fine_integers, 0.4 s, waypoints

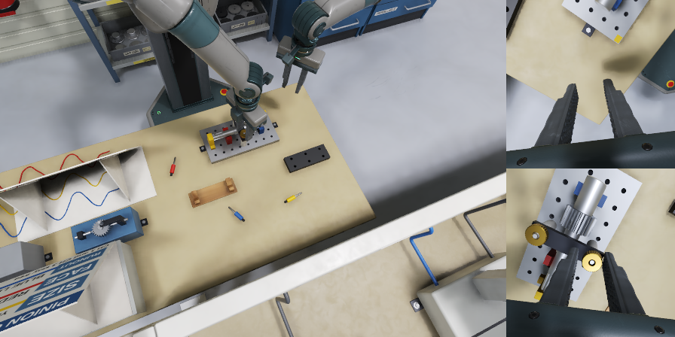R 536 56 98, -1 -1 -100, 96 28 -1, 35. L 458 257 148, 0 0 -100, -77 -64 0, 36. Camera 960 -148 942, -32 20 -93, 40 92 6
53573,5560,9803,18792,25173,-138,3483,45791,25697,14806,-28421,13341,28,3633

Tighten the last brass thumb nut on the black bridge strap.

53764,5443,9791,4714,31066,-80,3483,45826,25659,14769,-28374,13420,3,3633
